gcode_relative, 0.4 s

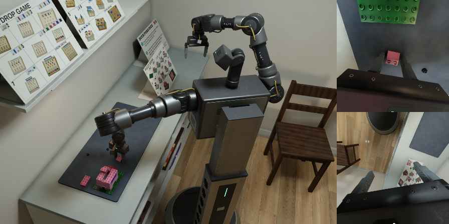R 453 61 1298, 0 0 -100, 0 100 0, 110. L 133 569 828, 0 0 -100, 68 73 0, 45. Base. Camera -1102 649 2266, 73 -21 -66, -22 -97 6

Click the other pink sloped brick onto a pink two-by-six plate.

T2 G91 G1 X-0.4 Y-0.1 Z-0.7 A0.0 B0.0 C0.0 S5.2
